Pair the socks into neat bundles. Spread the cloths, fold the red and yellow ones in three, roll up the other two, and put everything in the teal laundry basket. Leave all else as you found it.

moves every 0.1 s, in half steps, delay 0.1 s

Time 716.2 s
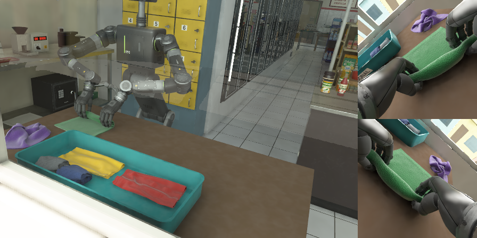C522 R385661627506600493466495406013t516532623i521560625m504560625r487556622l472558609e334596707 L418662607490600501558505581013t516466623i521438625m504439625r487442622l472440609e516604632

Rl500498500 Lm500500501
R501498503m500499500r500498500 Ll500501500
Rt499501500 Lr500501500
Rm500499500 Lm500501500
hold
Rm500499500 Ll501501500
R501498503l500499500 L499498504
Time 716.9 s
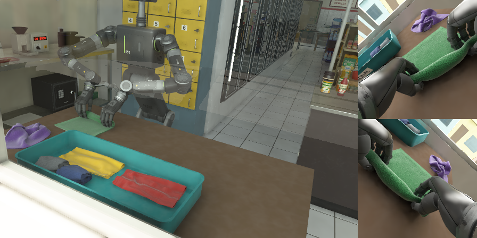C522 R385662627506600493466495406015t515529624i522560626m504560625r487554622l472556609e334597707 L418662607490600501558505581016t516469624i521437626m504440625r487443622l472441609e516604632

R504496508501500498500m500499500 L502496511501500498500
R512494515502500497500 L505494521503500495500
R516492526504500498500 L512492532505500496500
R520494535507500497500m500499500r500499500e496496502 L515492542507500497500
R523496545507500497500e494498506 L522496549507500497500
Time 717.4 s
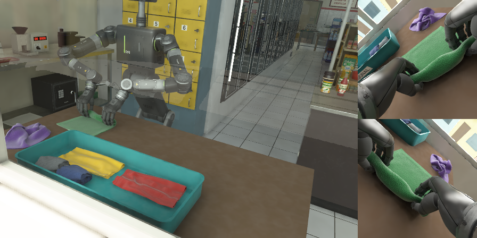C522 R387661631507600495466498406015t515529624i522559626m504559625r487553622l472555609e333597708 L420661612492600503558502581016t516470624i521438626m504440625r487443622l473442609e517603632

R524498547505500496500e494502508 L526498551505500496500
R524498547505500496500 L527498552505500496500
R521498543507500497500 L524496547507500497500e517494504
R517498536507500497500m500499500 L519496537507500497500
R512498525507500497500 L512498525508500496500
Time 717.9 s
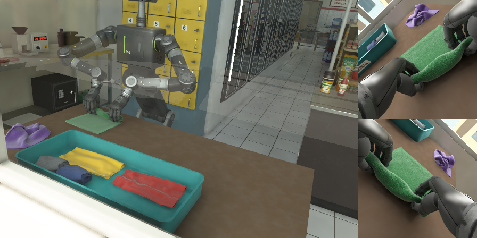C522 R393661642510599501466504406014t515529624i521559626m504559625r487553622l472555609e332597710 L426661624495599509558496581016t516470624i521438626m504440625r487443622l473442609e522603634

R507498512512500493500 L505498513513500492500
R502498501518500491500i499498500 L501496503518502491500
R496496495522500489500r500499500 L497496498522502489500
R496496495522500489500l500499500 L496496495522500489500
R496496495519500489500m500499500 L494494494519500489500
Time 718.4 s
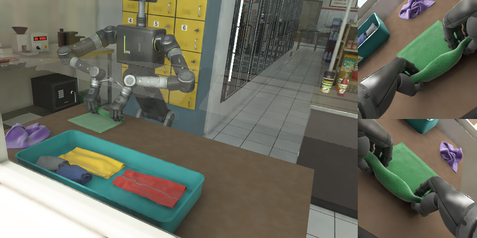C522 R394660644517597515467520408014t515529624i521558626m504558625r487553622l472555609e332596709 L428660627503597523558480579016t516470624i521438626m504440625r487443622l473442609e521601632

R496494495517500490500t500503500 L496494495517500490500
R497494498513500492500 L497494498512500493500
R498494499508500496500i500498500r500499500 L498494499509500497500
R500498500504500498500i500497499m500499499r500498500l501499500
Rt500504499m500498499 L499498502501500498500
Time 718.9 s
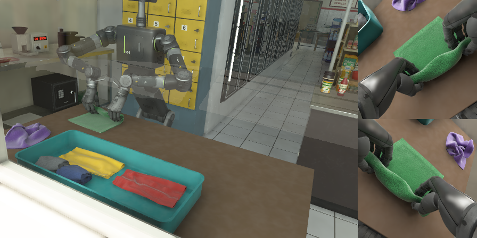C522 R394659644524594526468533411013t515529625i521558626m504557626r487552622l472554609e332594707 L427659625509593535556466576016t516470624i521438626m504440625r487443622l473442609e516600630

Rm500498500l500499500
Rl500499500
hold
Ri500498500 L502498501
R497498501503498499500t500498500i501504501m500506501r500507501l498507501 L501498498503500499500t499504501i500496500m500495501r500494500l499494501
R497496498506498499500t500490500i501515501m500517501r500518501l498517502e501490491 L499496494t499512501i500487500m500486501r500488500l500487501
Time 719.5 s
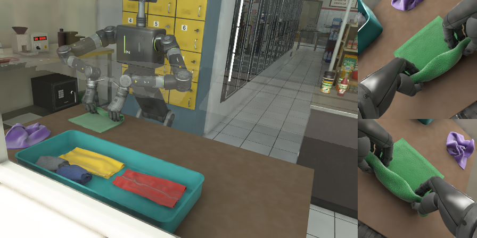C522 R394660643524593527469534411013t515529625i521558626m504556626r487551622l472552609e333594707 L427659626509593535556466576016t516470624i521438626m504440625r487443622l473442609e516600630

R496496492t500484500i500522500m500521500r500528500l499526501e501488491 L496496492t499517501i500483500m500481500r500477500l498479500
R496496492t500486500i499517499m500514499r501521499 L496496492500498500500t500514500i500486500l500482499
R494496494i499510499m500510499r501511499 L494494494m500492499r500488499l501487499
R496494495i500504499r500506499l502507498 L496494495l501494499
R496494495 L494494494m500498500
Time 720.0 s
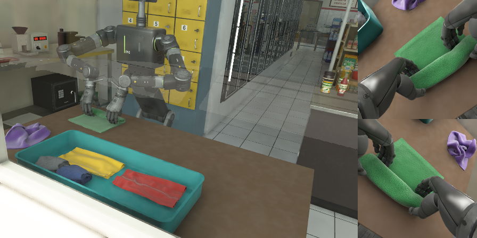C522 R393659642525592529469536412052t515513625i521580626m504579626r488579622l471579611e333593705 L426659623509593537555465576053t515487625i521419626m504420625r487419622l472417609e515599629

R494494494 L496494492
R494492494497500501500 L494492494
R494490494496500502500 L496490495496500502500
R496486495493500503500 L496484495493500503500
R498480496492500504500 L498480496492500504500
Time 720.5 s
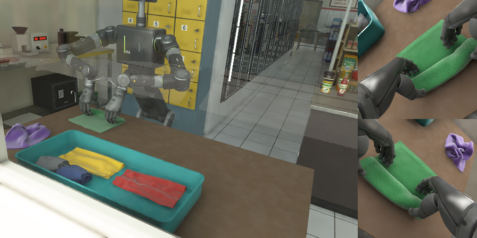C522 R392658639524593527469534411054t515512625i521581625m504581626r487582622l473583609e333592705 L425657621508593535555466576055t515488625i521419626m504419625r487419621l472416609e514599629

R500472500488500507500 L498472499488500507500
R501466503484500509500 L501468503484500509500
R503464507479500510500 L503464507479500510500
R504466512475500512500 L507466512475500512500
R508470517475500512500 L508470517474500514500e529492507
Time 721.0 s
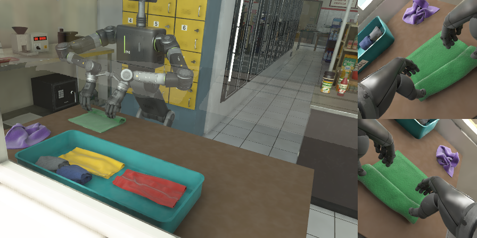C522 R392650639517598514467519407054t515512625i521581625m504581626r487582622l473583609e331590706 L425650621502598522557481580055t515488625i521419626m504419625r487419621l472416609e517597629

R510476521477500513500 L510474521475500512500
R511484522475500515500 L510482524475500512500
R510492524474500514500e501510506 L512492525475500512500
R510498524475500512500 L510500524477500513500
R509500518479500510500 L508502520479502513500
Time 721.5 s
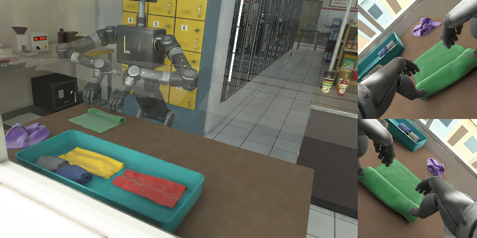C522 R394646643504599491466493406054t515512625i521581625m504581626r487582622l473583609e330591708 L427646625490599499558507581055t515488625i521419626m504419625r487419621l472416609e524598632

R507502512488500507500 L504500512488502507500
R501500506496500502500
hold
hold
hold
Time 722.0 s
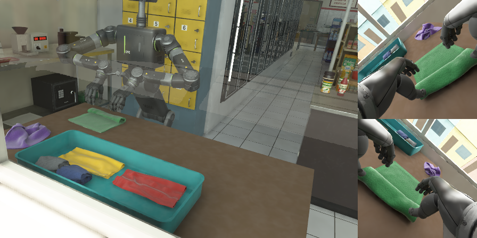C522 R394646645501599483467485407054t515512625i521581625m504581626r487582622l473583609e331594709 L428646626485599492558515580055t515488625i521419626m504419625r487419621l472416609e527600635

hold
R504502508497500501500t500507500i500494500m500494500r500494500l500494500 L503502507497500501500t500494500i500506500m500506500r500506500l500507500
R509506516t500512500i500489500m500488500r500489500l500488500 L505504513496500502500t500488500i500511500m500511500r500511500l500512500
R513510523496500502500t500507499i500498500m500499499r500494500l500495500 L510510521493498503500t500494500i500502500m500501500r500505500l500505500
R512514525492500504500t501518496i500492499m500496499r500494500l500495500 L511514522493498503500t501483497i500508498m500504499r500505500l500505500
R511518522491500503500t500503500i500496500m500496500 L508518520492500504500t500498500i500504500m500505500r500503500
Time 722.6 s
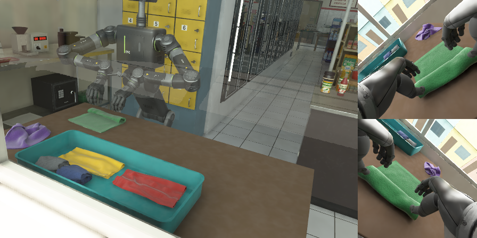C522 R396648647500598482467483407037t515521625i521574625m504573625r487574622l472574609e331596710 L429647628484598489557518580039t515480625i521426626m504426625r487427621l472425609e528601636

R508522517492500504500t501506499i500495500m500496500 L507520514492500504500t500499500m500505500
R505522511493500503500t502517495i500489498m500493499r500498500e507514500 L502522511493500503500t500501500m500501500
R502524504493500503500t500501500i500499500m500499500 L499522504493500503500t501485497i500508498m500503499
R500522500t499491502i500503501 L497524501t500501500i500500499m500501500
R498522499496500502500 L498522499496500502500i500498500
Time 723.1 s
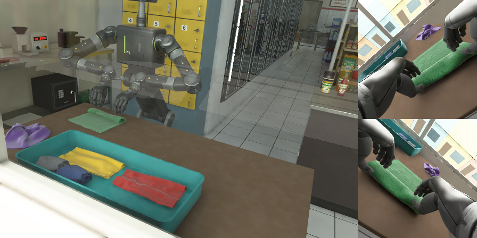C522 R398653650497597475468475409013t517538621i521564624m504568625r487570622l472572609e333601711 L430653631481597483557525579026t516471623i521432625m504430625r487430621l472428609e530605640

R497516498 L498516499i500496501
R497512501 L498512499497500501500
R497506501
hold
L500498500
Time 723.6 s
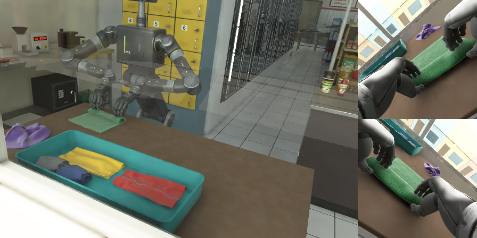C522 R398658650496596473468473409030t515524624i521570626m504569625r487570622l472572609e334603712 L430657631480596480556527578030t515476624i521431625m504430625r487430621l472428609e530607641

hold
hold
hold
R498498499
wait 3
R500502500 L499502502
R500506500 L499506502
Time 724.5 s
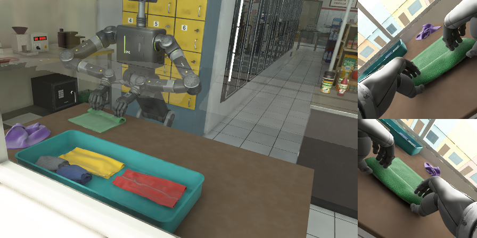C522 R397658649496596473468473409030t515524624i521570626m504569625r487570622l472572609e334603712 L430657631480596480556527578031t515476624i521431625m504430625r487430621l472428609e530607641

R501508503 L499508502
R499510502499500502500 L499510502
R499510502 L499510502
R499510502 L499510502e498498499
R499510502498500499500 L500510500
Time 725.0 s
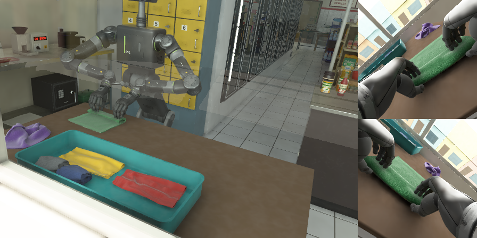C522 R397660649495596473468473409030t515524624i521570626m504570625r487570622l472572609e335604712 L430660631480596480556527578031t515476624i521431625m504430625r487430621l472428609e530608642

R499510502 L500510500
R499512502 L499512502
R500510500 L499510502500502500500
R500498500 L500496500500500500500
Ri500499499 L500496500
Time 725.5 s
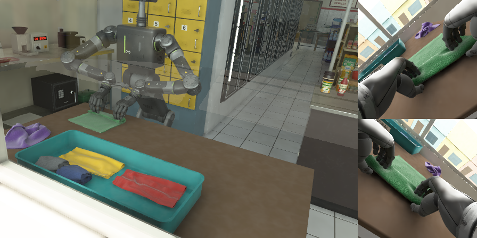C522 R398662650495596472468472410030t515525624i521570626m504570625r487570622l472572609e335605713 L430662631480596480557528577030t515475624i521431625m504430625r487430621l472428609e530608642

Rm500499500
hold
hold
hold
R498500499t500505500i500497500m500496500r500495500l500495500 L498500499t500496500i500505500m500504500r500504500l500505500
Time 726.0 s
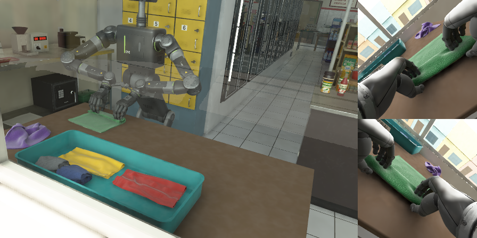C522 R398662649495596472468472410030t515524624i521569625m504569625r487570622l472572609e335605713 L430661631480596480556528578030t515476624i521431625m504430625r487430621l472428609e530608642

R498498496m500495500 L495498497m500505500r500505500
R496498495t500505500i500497500r500495500l500495500 L493498496i500505500m500505500r500505500l500505500
R496498495t500505500i500497500m500495500r500495500l500495500 L495498497t500497500i500506500m500505500r500505500l500505500
R496498495i500497501m500495500r500495500l500495500 L495498497t500497500i500506500m500505500r500505500l500505500
R498498496t500505500i500497501m500495500r500494500l500495500 L496498495i500506500m500505500r500505500l501505500
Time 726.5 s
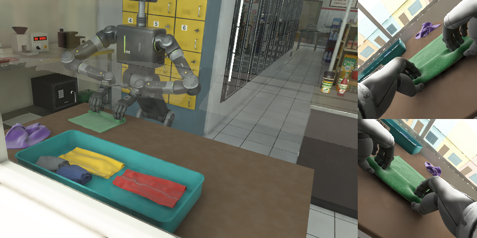C522 R397661648495596472468472410020t515530625i521565625m504564625r487563622l472565609e335605713 L429661630480596480556528578020t515472624i521437626m504437625r487436622l472435609e529608642

R498500496t500506500i500496500m500494500r500494500l500495500 L496498495t500496500i500507499m500505500r500505500l501505500
R496500495t500507500i500494500m500494500r500494500l500495500 L496498495i500507499m500505500r500505500l500505500
R496498495t500508499i500494499m500494499r500494500l500495500 L495500497t500495500i500507499m500505500r500505500l500505500
R496498495t499509499i500494500m500493499r500494499l500495500 L496500495t500494500i500506500m500505500r500505500l500505500
R497500493t499504499i500494500r501493499l501495500 L496500495i500507500m500506500r500506500l500505500
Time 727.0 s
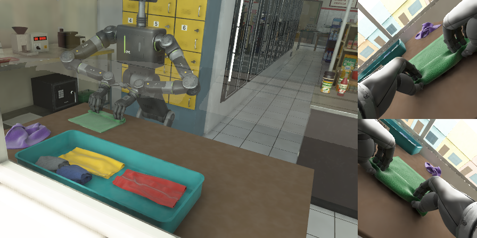C522 R397661647495596472468472409010t516533626i521559626m503558626r487555622l472557609e335604712 L428661629480596480556528578011t515470625i521444626m504443626r487444622l472443609e529608641

R497500493i500494499m501493499r501493499l501495500 L496500495t500492500i500507499m500506500r500506500l500505500
Ri500492499m501493499l500495500 Lt500496499i499508498m500506499r501506500l500505500
Ri500493499m500493499l500496500 Lm500507499r501505499l500504500
Ri500493499m500498499 Lt502479494i498510496m500506497
Rt500515496i499494498m500496498 Lt504465487i498516493m501508495
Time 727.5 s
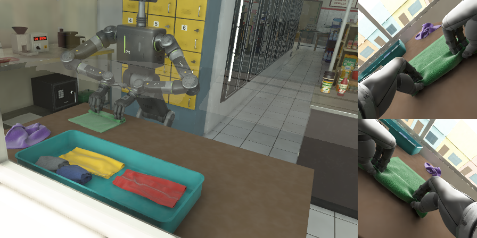C522 R396661646495596472468472410009t516529626i522553626m503553627r488548622l472550609e335604712 L427660628480596480556528578006t514470626i521450626m504450626r488451622l472450609e528608641

Rt502529490i498487495m501492496r500499500 Lt506457480i498521490m501510494
Rt504541482i498481491m501488494
Rt504543479i498478489m501487493 Lt505460480
Li497521489m503511494
hold
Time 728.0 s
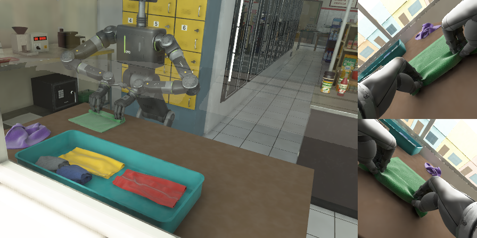C522 R396661646495596472468472409002t516536625i521553626m501552626r488547622l472549609e335604712 L427660628480596480556528578001t514465625i521450625m502449626r488452622l472451609e528608641

Rt504539480m504488494 Li497522489
hold
R497502501 L500500500501500498500i496522489r500501500
R497496498507500497500 L499496497505500496500
R495490497513500495500 L499490494512500493500
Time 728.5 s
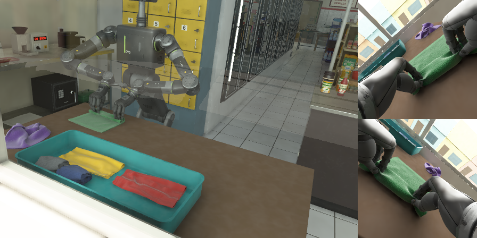C522 R396661646495596472468472409001t517536625i522553626m504553626r488547622l472549609e335604712 L428660628480596481557527578000t516465625i522450626m508449626r488452622l472451609e528608641

R493484493518500491500m501487493 L498482489518500491500
R490480490523500487500e486464488 L497476486523500487500
R489476488526500486500 L493476486526500486500
R490478486528500487500 L491480484526502486500
R490482483528500487500 L491482484527502485500e476468472
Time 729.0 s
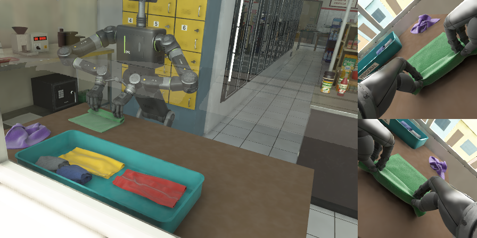C522 R395656644505600491466494406001t517536625i522553626m505552626r488547622l472549609e332597710 L427656625490600499558506581000t516465625i522450626m508449626r488452622l472451609e525603636

R489484481527500485500 L491482482527500485500e471470471
R489486478527500485500 L489486481526500486500e469476474
R489488478526500486500 L487490479526500486500
R489490478526500486500 L487492477526500486500
R486496478526500486500 L486496478526500486500
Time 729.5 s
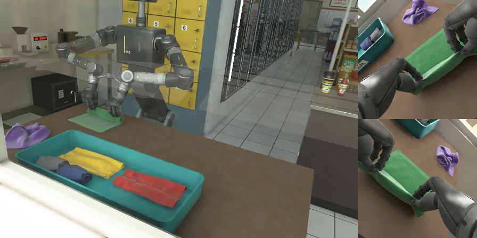C522 R392653639517597516467521408001t517536625i522552626m505552626r488547622l472549609e331590706 L425653621503597523558479579000t515465625i522450626m508450626r488453622l472451609e518596629

R485500475526500486500 L487498477526500486500
R486502474526500486500 L487500477526500486500
R485504473526500486500 L486504474527500485500
R485504473526500486500 L485506473526500486500
R485506475526500486500 L486508474525500488500
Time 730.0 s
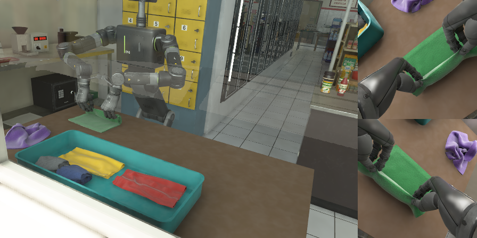C522 R389654633529588538471546416001t517536625i522552626m505552626r488547622l472549609e335588700 L422653615515587546553453571000t515465625i522450626m508450625r488453622l472451609e507595625

R487508477523500487500 L487508477523500487500
R489512478519500489500 L486510478521500487500
R487516479518500491500 L487514479518500491500
R488516482514500493500 L489516481514500493500
R491516484513500495500 L491516484512500493500
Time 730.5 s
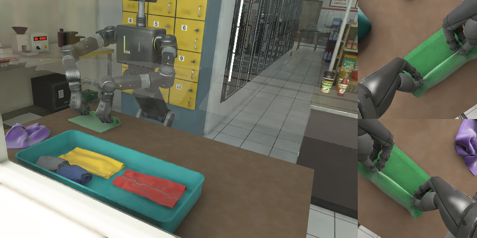C522 R386657627538575555477565427001t517536625i522552626m505552626r488547622l472549609e343590693 L418656609523574563548435559000t515465625i522450625m508450625r488453622l472451609e493595624

R493512488511500495500 L493512488509500494500
R497508493 L497508493505500496500
R498504499501500498500 L498504499503500499500
hold
hold
